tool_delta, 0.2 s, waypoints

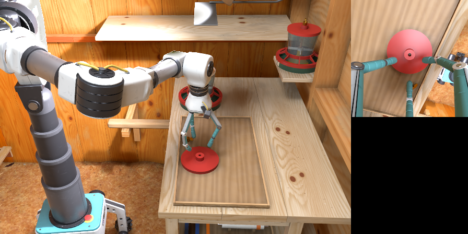R 58 768 957, 0 100 0, -97 -1 24, 68, tips 0 -40 200, 35 20 199, -35 20 199. Base. Camera 840, -1 57 82, 100 2 0

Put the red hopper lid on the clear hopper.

R522490507500500499501t500500500i501500500m500500500 B500500500
